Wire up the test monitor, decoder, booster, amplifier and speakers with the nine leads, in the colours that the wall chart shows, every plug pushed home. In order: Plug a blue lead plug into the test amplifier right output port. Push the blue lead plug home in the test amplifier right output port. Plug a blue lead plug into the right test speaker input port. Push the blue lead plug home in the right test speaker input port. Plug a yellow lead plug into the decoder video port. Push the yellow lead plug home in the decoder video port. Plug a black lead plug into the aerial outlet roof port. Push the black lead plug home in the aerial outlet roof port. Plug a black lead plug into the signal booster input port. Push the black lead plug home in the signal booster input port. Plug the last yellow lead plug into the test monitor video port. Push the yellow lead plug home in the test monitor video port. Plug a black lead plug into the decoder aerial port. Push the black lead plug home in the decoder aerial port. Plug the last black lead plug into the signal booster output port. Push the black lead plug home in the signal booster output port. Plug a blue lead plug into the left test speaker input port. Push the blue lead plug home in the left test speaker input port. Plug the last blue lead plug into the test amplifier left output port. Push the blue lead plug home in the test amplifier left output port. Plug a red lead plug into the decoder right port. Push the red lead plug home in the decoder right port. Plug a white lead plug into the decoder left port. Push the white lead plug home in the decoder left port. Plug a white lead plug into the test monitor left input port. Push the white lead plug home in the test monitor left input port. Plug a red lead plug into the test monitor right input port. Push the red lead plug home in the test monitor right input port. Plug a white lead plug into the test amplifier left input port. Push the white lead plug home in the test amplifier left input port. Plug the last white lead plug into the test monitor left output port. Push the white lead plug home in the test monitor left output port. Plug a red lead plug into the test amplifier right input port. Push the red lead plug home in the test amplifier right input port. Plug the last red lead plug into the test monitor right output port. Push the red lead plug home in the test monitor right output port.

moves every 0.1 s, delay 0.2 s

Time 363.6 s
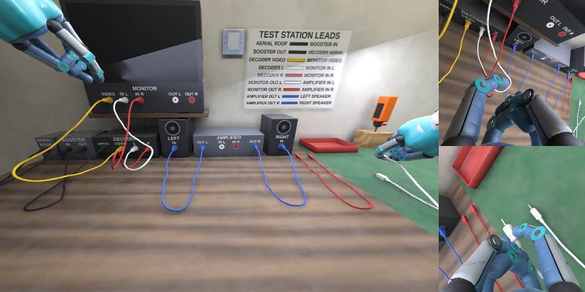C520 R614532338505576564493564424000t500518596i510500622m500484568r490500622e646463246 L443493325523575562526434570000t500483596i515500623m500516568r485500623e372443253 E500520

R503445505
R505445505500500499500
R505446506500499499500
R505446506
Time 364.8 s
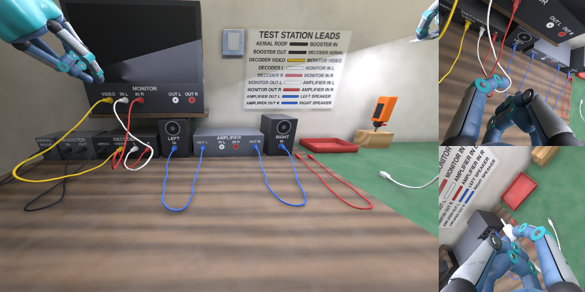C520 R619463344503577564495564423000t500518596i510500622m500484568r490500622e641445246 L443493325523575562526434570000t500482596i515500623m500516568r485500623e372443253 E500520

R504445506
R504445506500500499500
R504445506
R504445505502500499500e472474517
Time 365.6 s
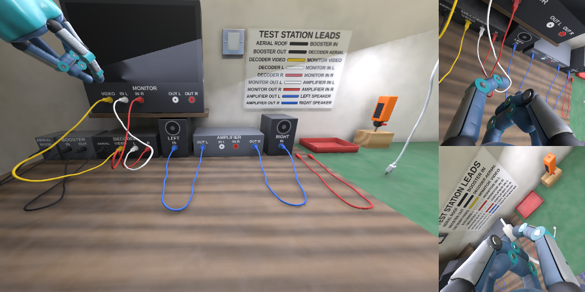C520 R622418349502574567498567426000t500518596i510500622m500484568r490500622e621428261 L443493325523575562526434570000t500483596i515500623m500516568r485500623e372443253 E500520

R477480499504500499500
R471489498 L500499499
R470495498501500500500
R480499498
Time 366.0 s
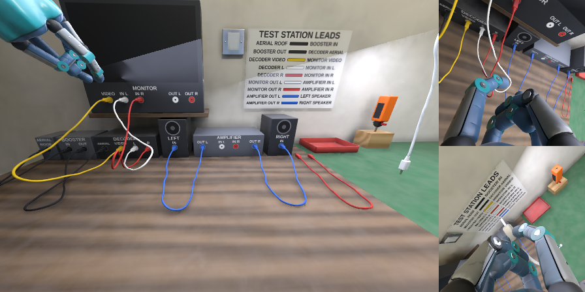C520 R613409349504570571500571430000t500518596i510500622m500484568r490500622e615423262 L443493325523575562526434570000t500482596i515500623m500516568r485500623e372443253 E500520

hold
hold
hold
hold
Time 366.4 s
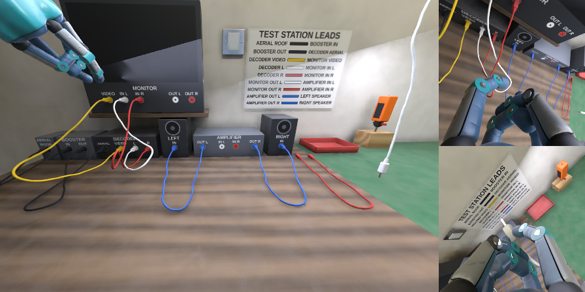C520 R608409349504570571500571430000t500518596i510500622m500484568r490500622e615423262 L443493325523575562526434570000t500483596i515500623m500516568r485500623e372443253 E500520

hold
R486498498499499501500
R472498497497499501500
R465498497496500501500
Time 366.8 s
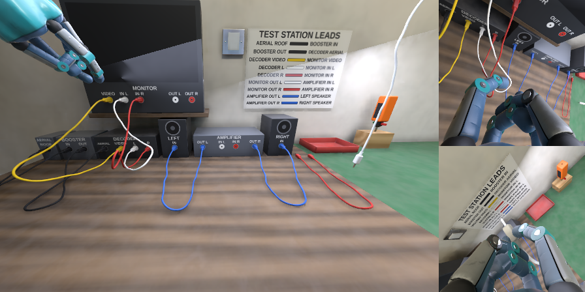C520 R606409349503570571500571430000t500518596i510500622m500484568r490500622e614423262 L443493325522575562526434570000t500482596i515500623m500516568r485500623e372443253 E500520

R466499497495500502500
R467499496495499501500
R467499496496499501500
R467499496
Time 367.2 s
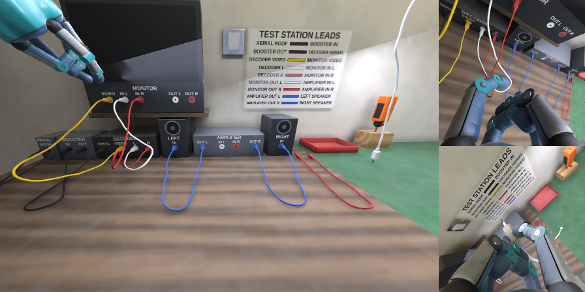C520 R591409348501575566499566425000t500518596i510500622m500484568r490500622e607421265 L443493325523575562526434571000t500482596i515500623m500517567r485500623e372443253 E500520

R467499497
R467499497
R466499496
R467499496500499500500
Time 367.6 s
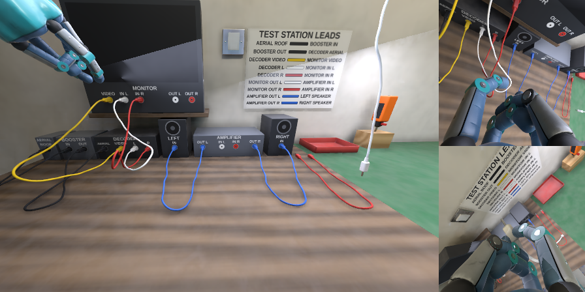C520 R577409347501576565499565424000t500518596i510500622m500484568r490500622e602419267 L443493325523575562526434570000t500483596i515500623m500516568r485500623e372443253 E500520

R467499496
R467499496
R467498496
R467498497500499500500
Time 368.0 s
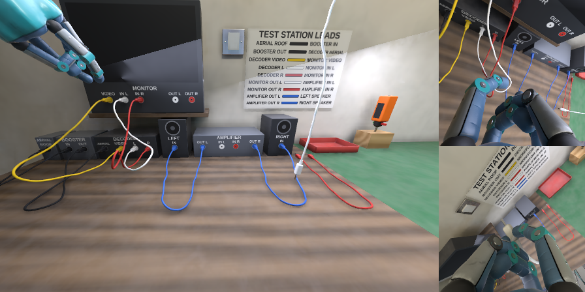C520 R563409346500576565500565424000t500518596i510500622m500484568r490500622e595417269 L443493325523575562526434570000t500482596i515500623m500516568r485500623e372443253 E500520

R467499497
R467499497
R467499496
R466499496
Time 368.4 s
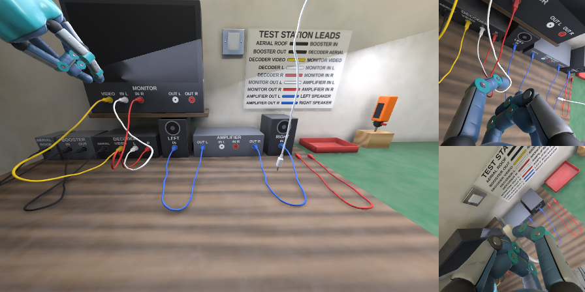C520 R549409345500576564500564424000t500518596i510500622m500484568r490500622e586416270 L443493325523575562526434571000t500483596i515500623m500516568r485500623e372443253 E500520

R467499496
R468502495500499500500
R469506493
R471514488
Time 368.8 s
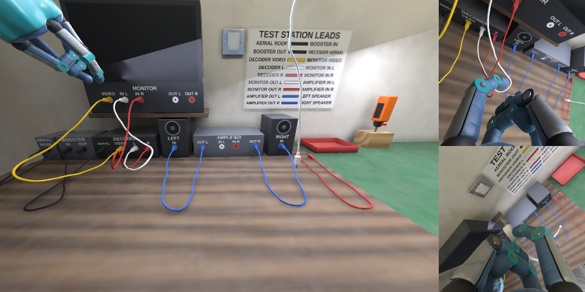C520 R534410344499577564501564423000t500518596i510500622m500484568r490500622e576415271 L443493325523575562526434570000t500482596i515500623m500516568r485500623e372443253 E500520

R473522483
R477532479500499500500e515503502
R479539476
R481542474499499501500
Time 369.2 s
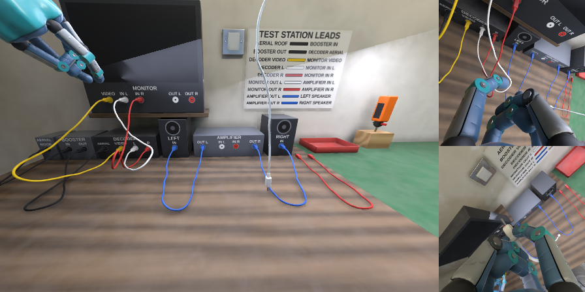C520 R522420337499576565502565424000t500518596i510500622m500484568r490500622e577416272 L443493325523575562526434571000t500482596i515500623m500517567r485500623e372443253 E500520

R480542473
R480542473500499500500
R480542474500499500500
R481542474
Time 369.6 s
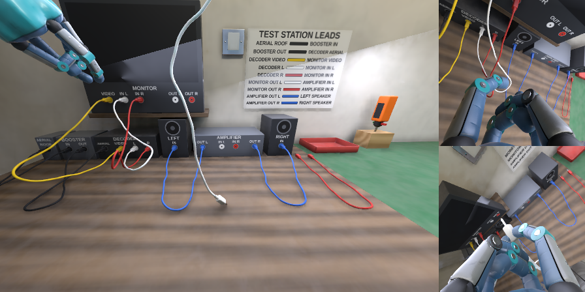C520 R514439327498576565502565424000t500518596i510500622m500484568r490500622e582419274 L443493325523575562526434571000t500483596i515500623m500516568r485500623e372443253 E500520

R480542474499499500500
R480542474
R481543477499499500500
R485546488
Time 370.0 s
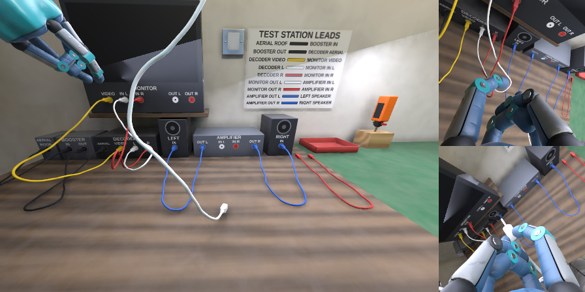C520 R505457316498576565503565424000t500518596i510500622m500484568r490500622e579422277 L443493325523575562526434571000t500482596i515500623m500516568r485500623e372443253 E500520

R490548501500499500500
R496548514
R500545524500499500500e499523515
R502543528e500524514
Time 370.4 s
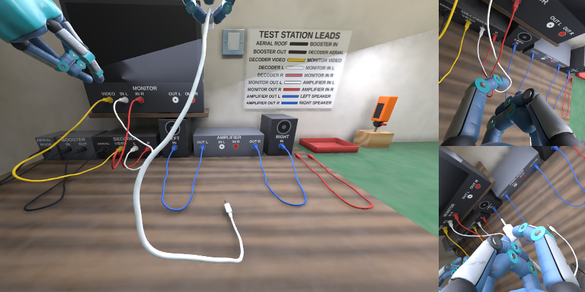C520 R501478316497576565504565424000t500518596i510500622m500484568r490500622e574429283 L443493325523575562526434570000t500483596i515500623m500516568r485500623e372443253 E500520

R502543528500499500500e500526514
R502544528
R502543529500499501500
R502543529500498501500
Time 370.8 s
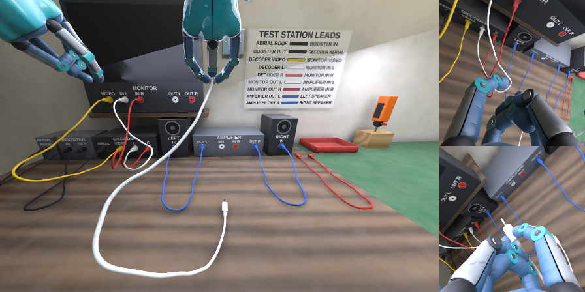C520 R501497329497577564504564424000t500518596i510500622m500484568r490500622e574440289 L443493325523575562526434570000t500482596i515500623m500516568r485500623e372443253 E500520

R502543529
R503543529
R505541530e495528507
R508539532
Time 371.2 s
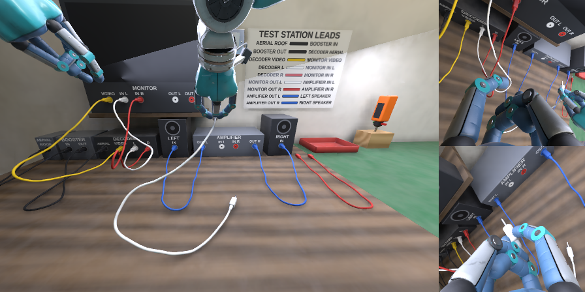C520 R502517342495577564505564423000t500518596i510500622m500484568r490500622e573454294 L443493325523575562526434570000t500482596i515500623m500517567r485500623e372443253 E500520

R510538533
R510537533
R510534533
R507528528
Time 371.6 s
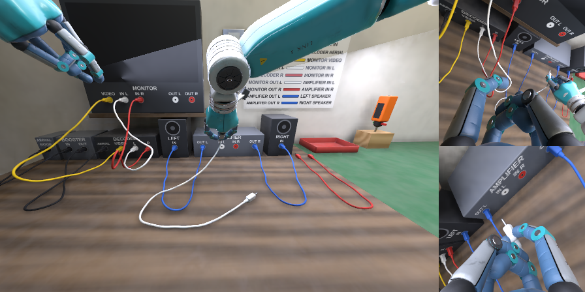C520 R506534357495577564505564423000t500518596i510500622m500484568r490500622e571467296 L443493325523575562526434571000t500483596i515500623m500516568r485500623e372443253 E500520

R503522522
R501515517
R500510512
R500504506
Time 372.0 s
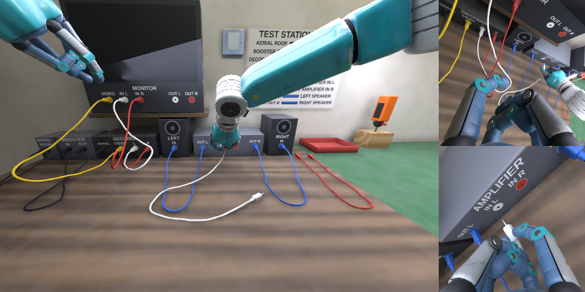C520 R508545367495577564505564423000t500518596i510500622m500484568r490500622e567477296 L443493325523575562526434571000t500482596i515500623m500516568r485500623e372443253 E500520

R500500501
hold
hold
R499498501
